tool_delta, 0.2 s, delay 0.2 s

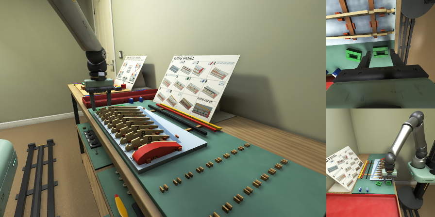R -273 211 684, 0 100 0, -83 0 -56, 56. Camera 250, 0 30 95, 100 -1 0

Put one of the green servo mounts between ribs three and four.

R500500505
